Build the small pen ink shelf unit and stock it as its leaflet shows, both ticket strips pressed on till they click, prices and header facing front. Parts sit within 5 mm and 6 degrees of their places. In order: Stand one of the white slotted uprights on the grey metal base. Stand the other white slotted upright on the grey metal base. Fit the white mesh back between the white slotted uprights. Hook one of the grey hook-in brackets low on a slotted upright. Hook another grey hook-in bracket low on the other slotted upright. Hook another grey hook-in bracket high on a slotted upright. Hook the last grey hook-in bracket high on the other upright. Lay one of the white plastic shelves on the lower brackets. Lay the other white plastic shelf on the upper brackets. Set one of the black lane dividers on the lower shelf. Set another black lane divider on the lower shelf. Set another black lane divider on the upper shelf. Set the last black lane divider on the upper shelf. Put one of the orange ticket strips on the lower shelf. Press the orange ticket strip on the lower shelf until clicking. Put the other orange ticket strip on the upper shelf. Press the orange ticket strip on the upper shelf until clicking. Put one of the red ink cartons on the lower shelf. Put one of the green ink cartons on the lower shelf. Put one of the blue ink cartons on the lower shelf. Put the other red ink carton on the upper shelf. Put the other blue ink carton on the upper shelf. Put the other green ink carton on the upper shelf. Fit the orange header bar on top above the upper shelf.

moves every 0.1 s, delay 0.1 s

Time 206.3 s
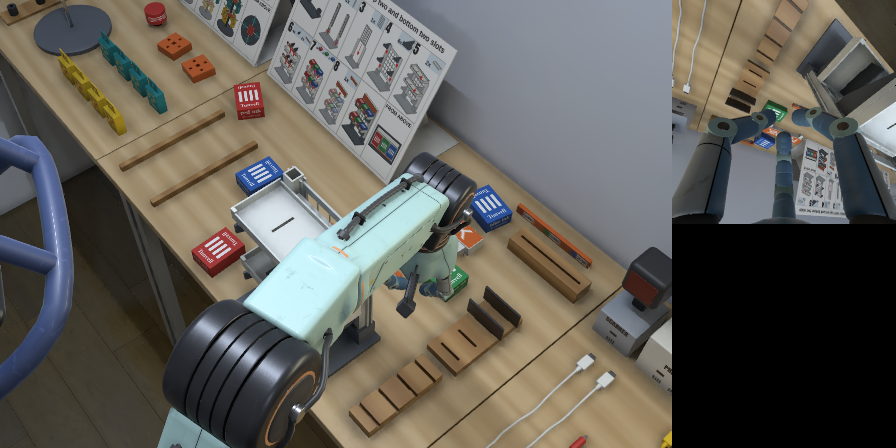C552 R529738406497598522435482574021t500482647i516509647m484509646e483654324

R550535508504518517500
R549537508505516516500
R547541507506515516500
R543544506507514515500
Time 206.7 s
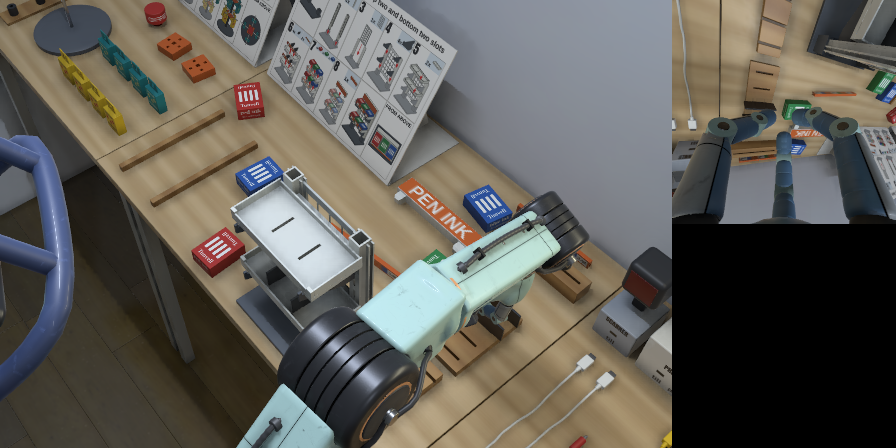C552 R551753410478593529465465587021t500482647i516509647m484509646e504674334

R534545505507511512500
R523543505506508510500
R512537507505506507500
R504532508503504504500
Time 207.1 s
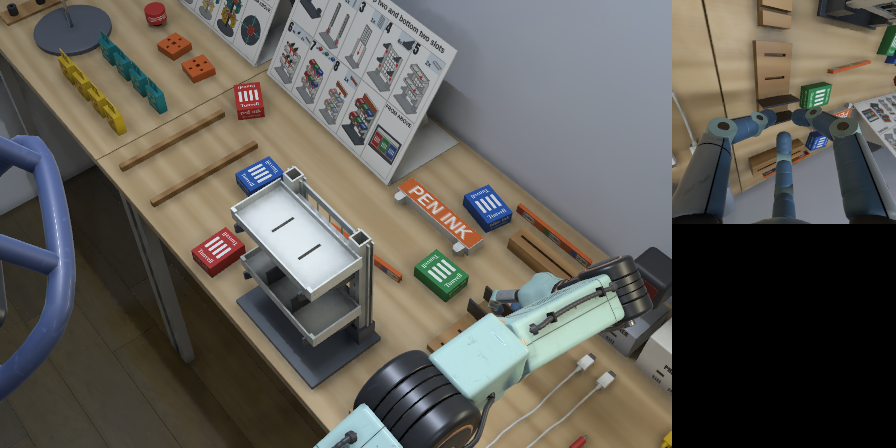C552 R566772413465584541489452587021t500482647i516509647m484509646e520700336

R499523507502502502500
R497516506
R498508504501501500500
hold
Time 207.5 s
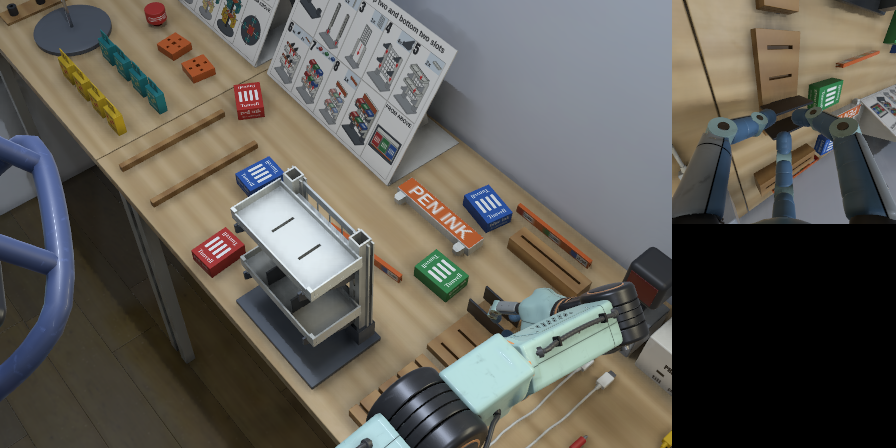C552 R567783416463581545494449586021t500482647i516509647m484509646e523709337

hold
hold
R498505502499500499500
R495511505
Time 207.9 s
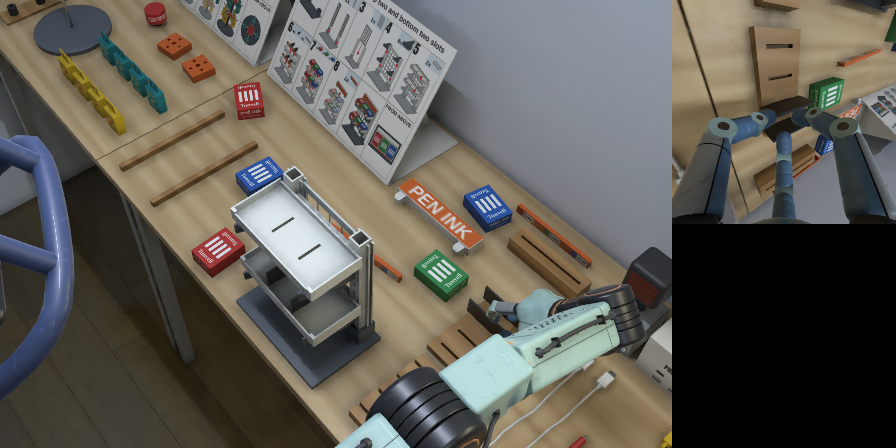C552 R566783416463581546495449586021t500482647i516509647m484509646e523709337

R493516508
R493517509
R494514508
R496510506
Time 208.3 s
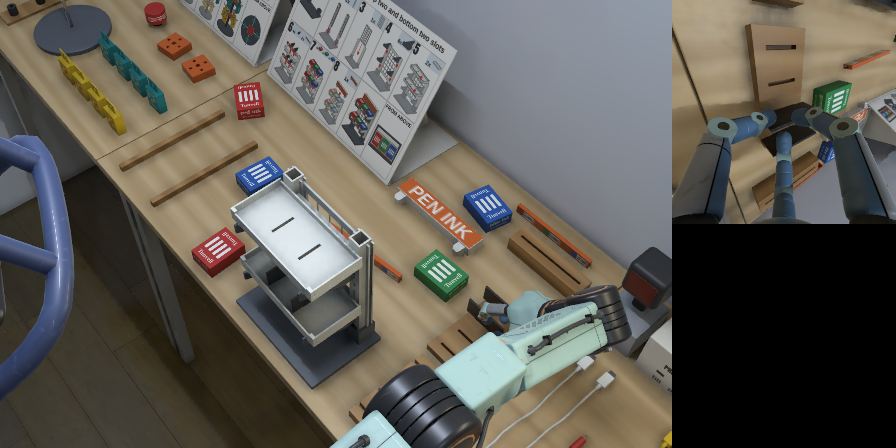C552 R564790419464582545494450586021t500482647i516509647m484509646e522712339

R498505503
hold
hold
Rt500506500i496498500m504498500
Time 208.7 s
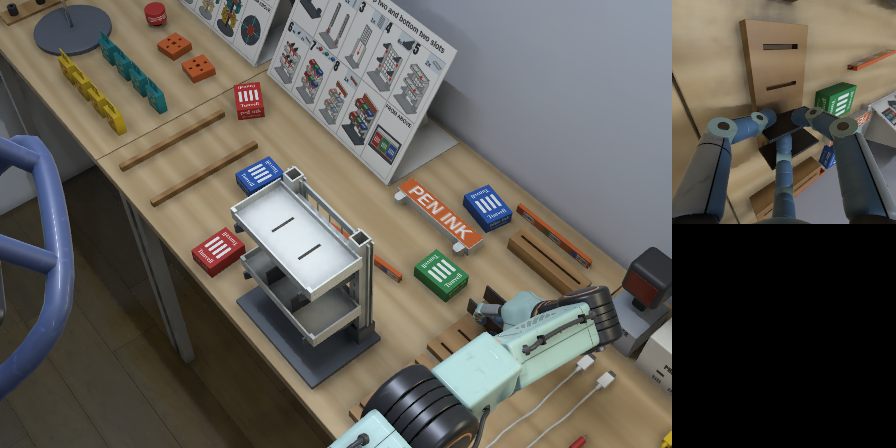C552 R563792421464582545494450586021t500482647i516509647m484509646e521714340

hold
Rt500506499i495498500m504498500
Rt500506500i495498500m504497500
Rt500506500i495498500m504497500
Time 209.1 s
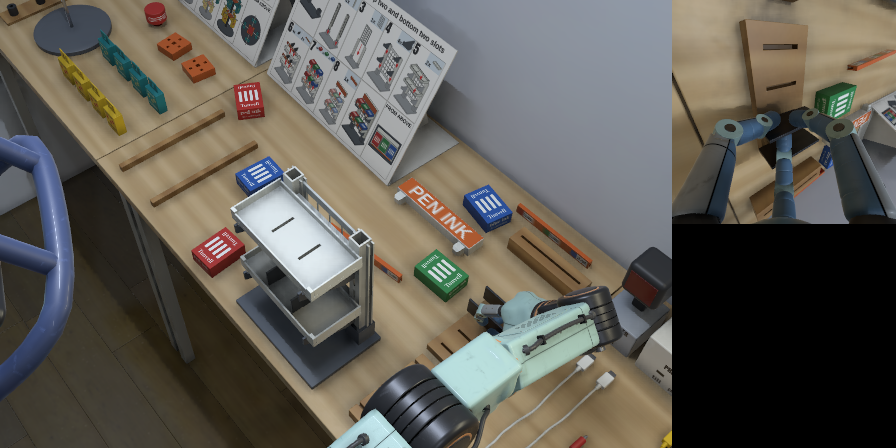C552 R563792421464582545494450586012t500487647i513507647m487507647e521714340

Rt500505500i495497500m504497500
Rt500500499i495497500m500500499
Ri495497499m500500499
Rt500508496i492496495m510494495
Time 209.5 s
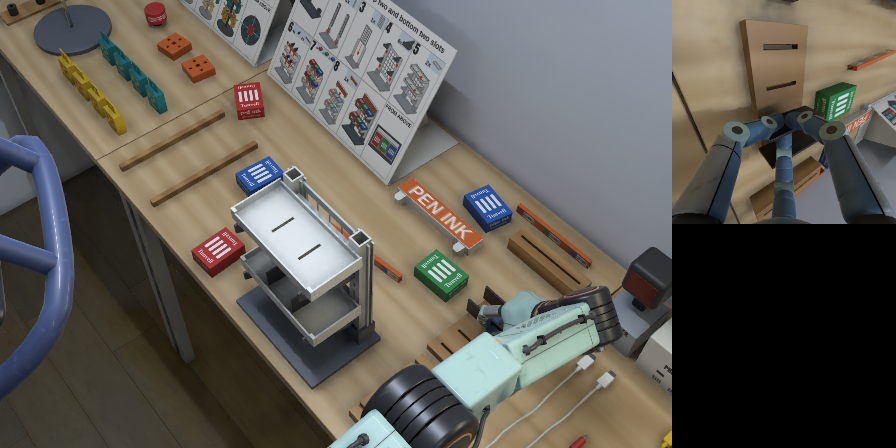C552 R563792421464582545494450586005t500491647i509505647m489506648e521714340

Rt500521489i478488483m526485483
Rt500531479i467481467m537479467
Rt500532476i464480462m539477461
hold
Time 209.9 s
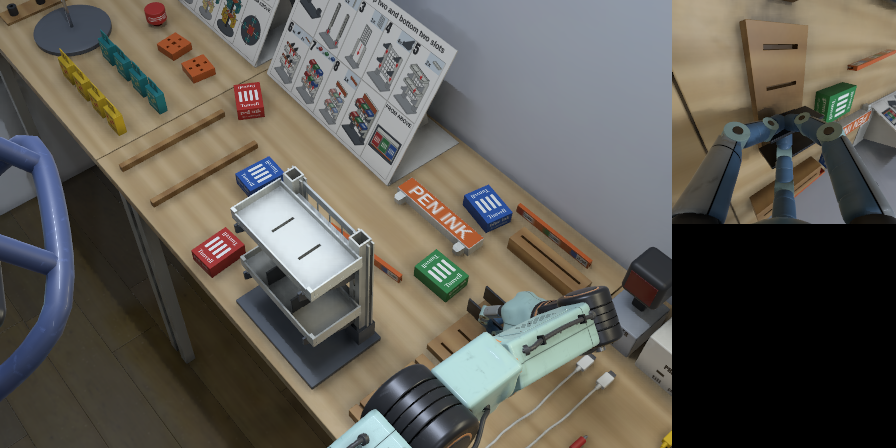C552 R563792421464582545494450586000t500494646i506503646m490506647e521714340

Rt500530476
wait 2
R500491500
R500481500
R500474500
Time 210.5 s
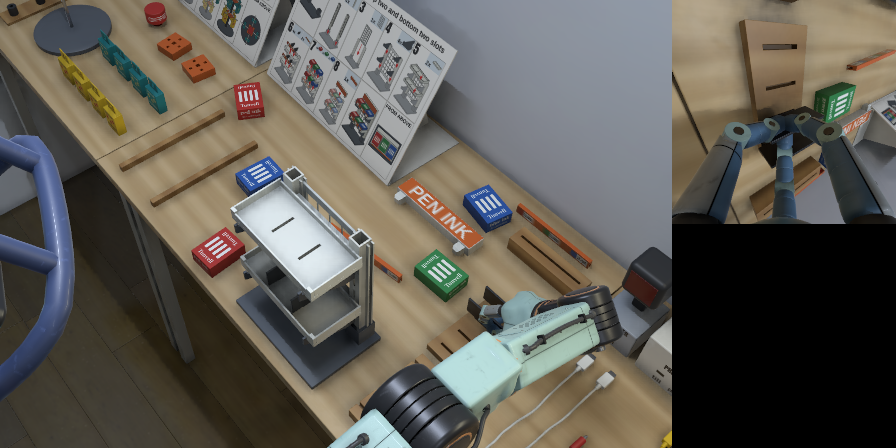C552 R563791421464582545494450586000t500495645i505503645m491506646e521713340

R500472500
R500475500
R500482500499499500500
R500491500
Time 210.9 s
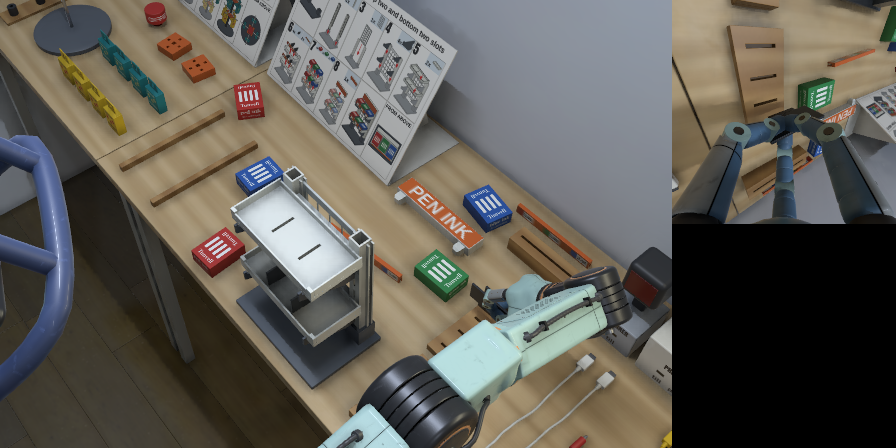C552 R563780421464582545494450586000t500495645i505503645m491506646e520706339

R500498500500500500500
hold
hold
R496494502498502500500
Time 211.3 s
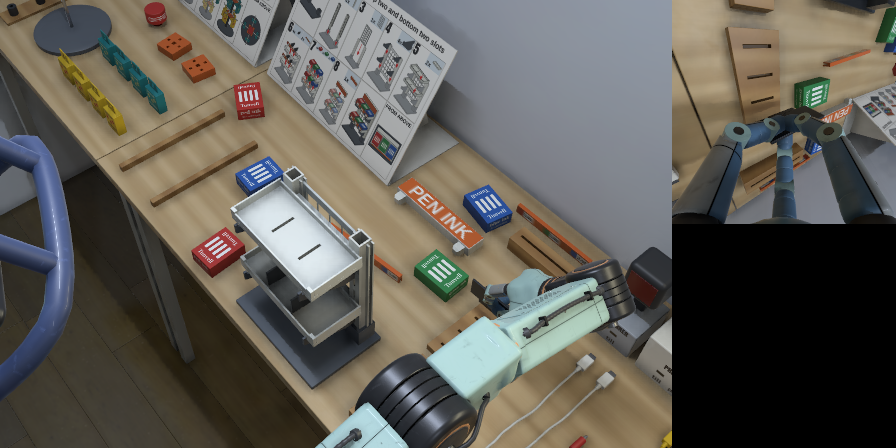C552 R563777421464582545494450586000t500495645i505503645m491506646e520706339

R491487504495505501500
R485478506492508501500
R480471507490512500500
R473462507487517499500
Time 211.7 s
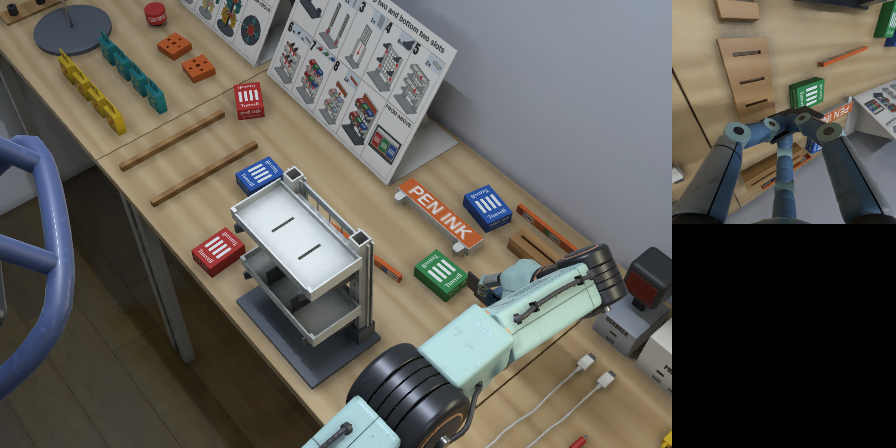C552 R560774422466584542499454589000t500495645i505503645m491506646e516700340

R467457505485520498500
R465455503485522496500
R467458500487523494500
R469460498489524492500
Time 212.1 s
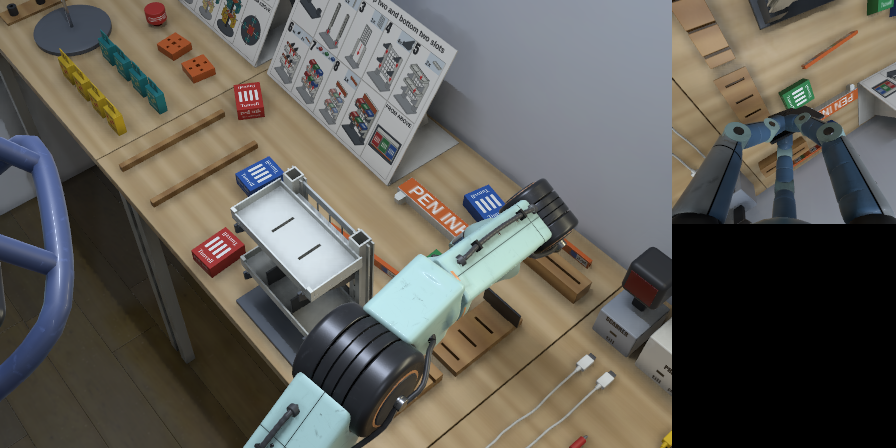C552 R546754424481593532527474593000t500495645i505503645m491506646e502679340

R470462497491525490500
R472466497494525488500
R474468497497523486500
R473468499501522486500
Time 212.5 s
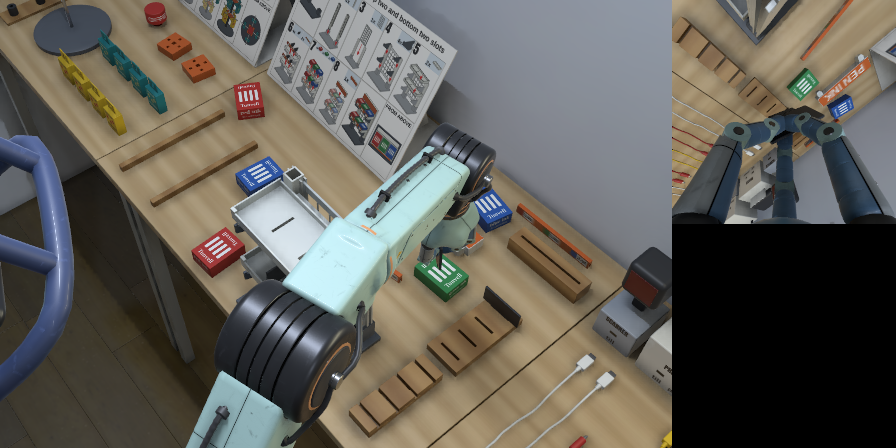C552 R533738423505597523557478580000t500495645i505503645m491506646e486662335

R471468500504522487500
R466470499507520490500
R461474499510519492500
R456480498511518493500
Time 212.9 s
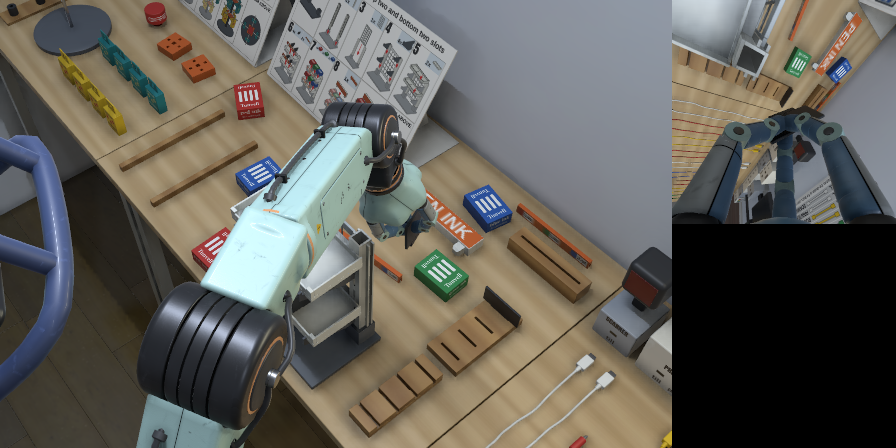C552 R523726422528593522572464560000t500495645i505503645m491506646e472652328

R454487497512517495500
R451494496513515498500
R451501494512514499500
R455509494512512500500
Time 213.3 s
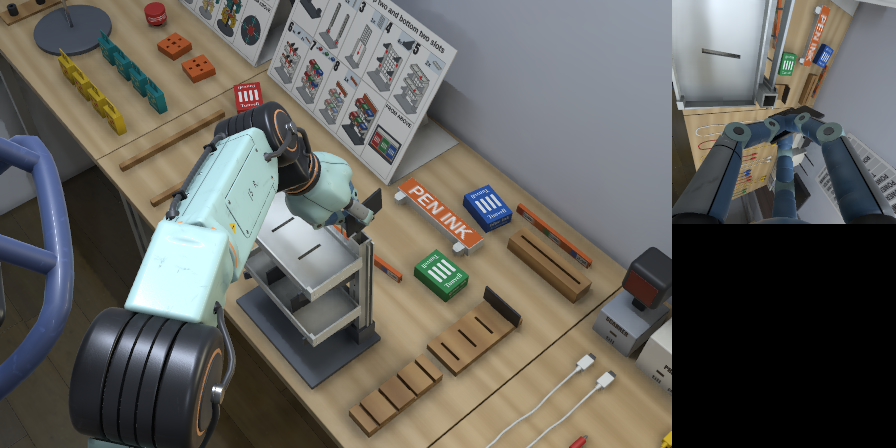C552 R501717421544585530581448528000t500495645i505503645m491506646e462645318

R459515495512510501500
R471520498509508502500
R483523500506505502500
R494521502503502502500
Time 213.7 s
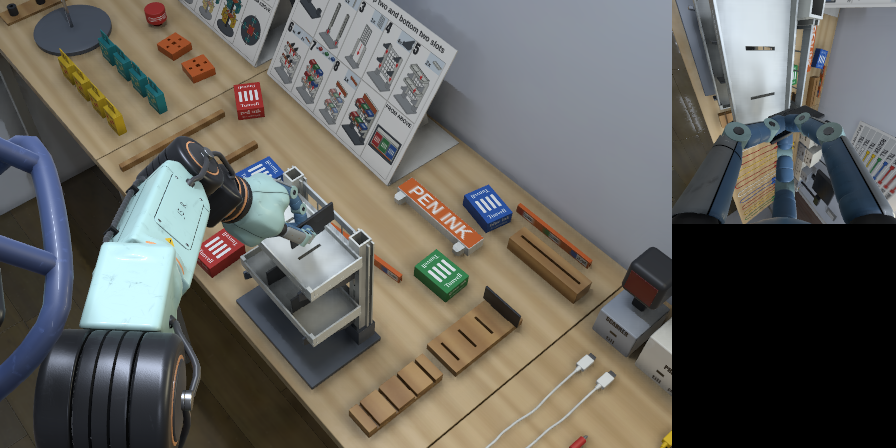C552 R484723419549579537584446506000t500495645i505503645m491506646e457643315

R500515502501501501500
R501508501
hold
hold
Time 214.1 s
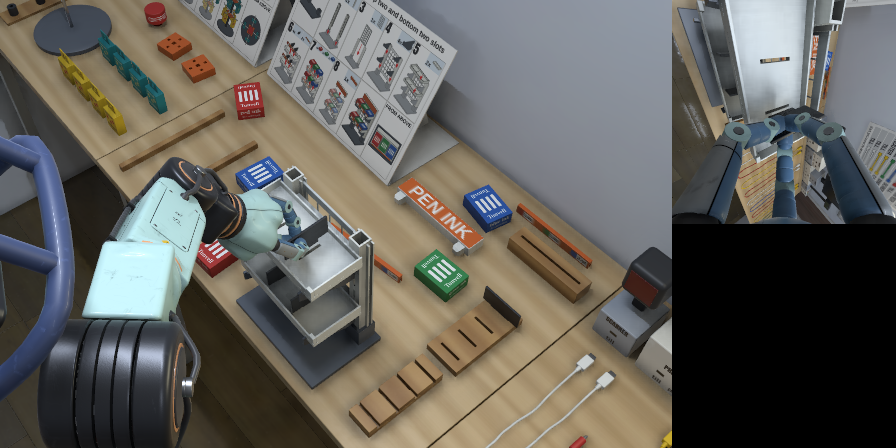C552 R482730419548579538585447503000t500495645i505503645m491506646e456644317

R503504501501501501500
R504507501
R503506501
R501504500
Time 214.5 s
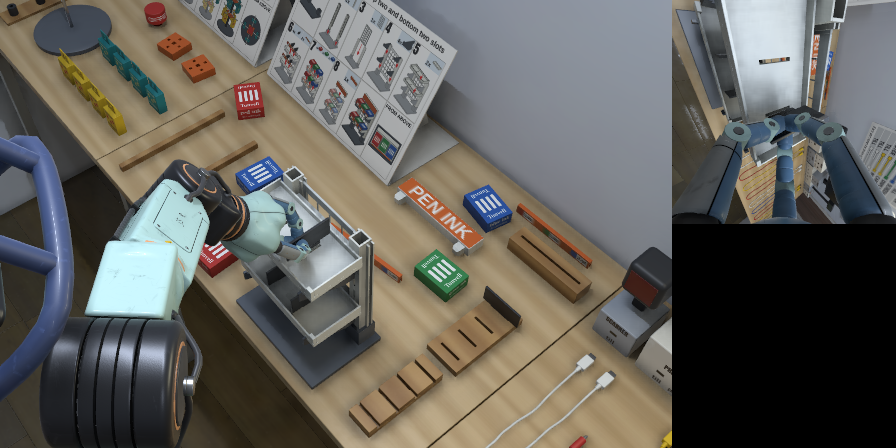C552 R483731420548579538585448501000t500495645i505503645m491506646e457644318

R500504500
R500503500
R500502500500501500500
hold
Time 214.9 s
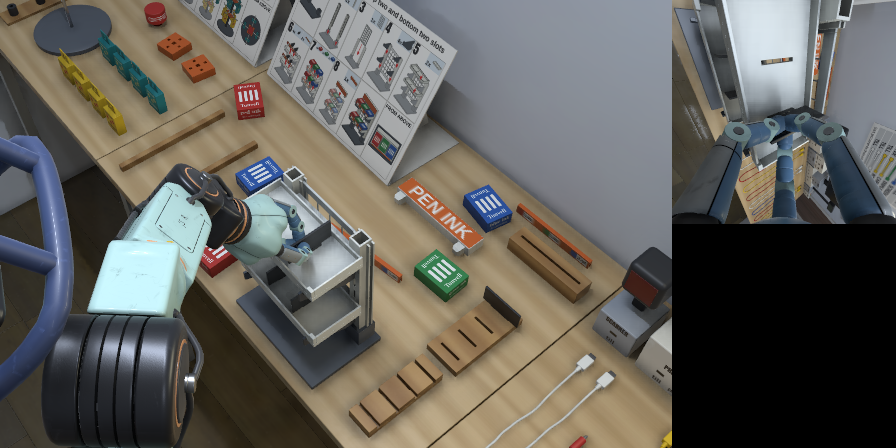C552 R483733420548579538585448501000t500495645i505503645m491506646e457645319

hold
hold
R500501500
R501503501
R501504501
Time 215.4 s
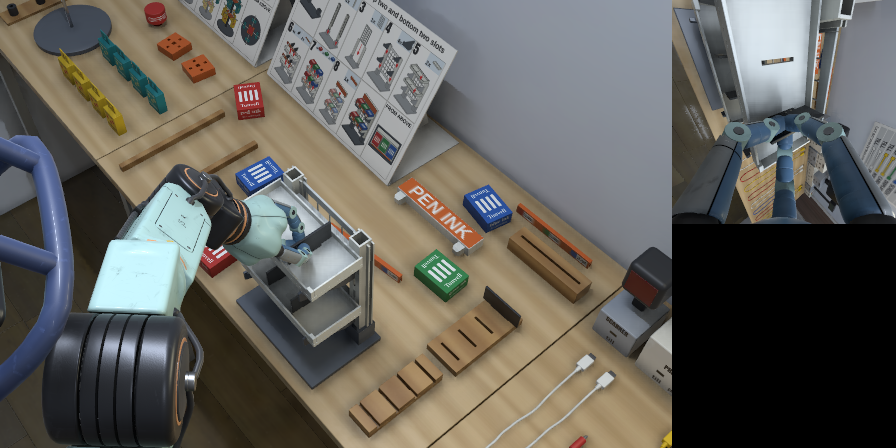C552 R483734420548579537585448501000t500495645i505503645m491506646e457645319

R501503500
R501502500
hold
Ri465480463
hold
Rt500523484i472483474m531481474
Rt500508495i489494493m512493493
Rt500499500i501500500m499500500
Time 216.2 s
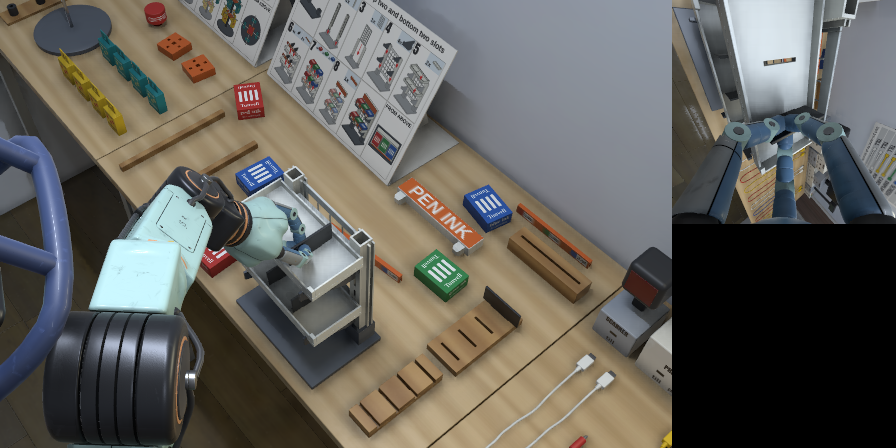C552 R484735420548579538585448501000t500495645i505503646m491506646e457645320

Rt500497500i503501500m498501500
Rt500495500i504502500m496502500
Rt500494500i505503500m496502499
Rt500493500m496501499
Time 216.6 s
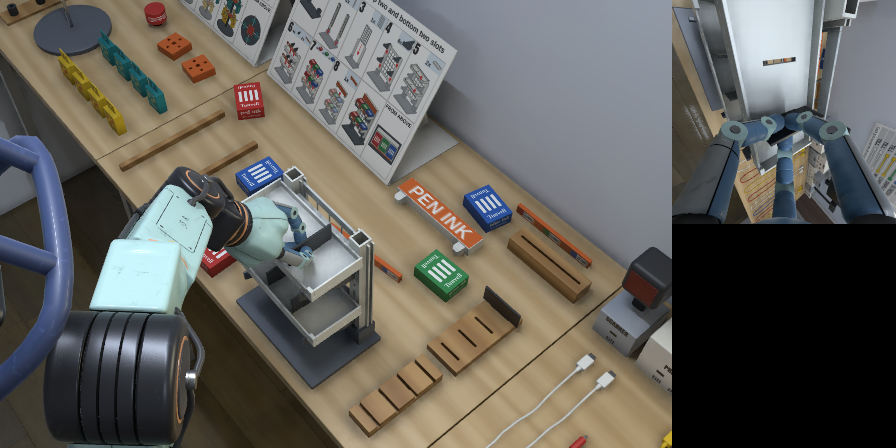C552 R484735420548579537585448501004t500492646i508504646m489508647e457645320

Rt500495501m499499500
R499499500t500496501i503502501m500499501
R498496499
R497493498t500498500i503502500m499500500
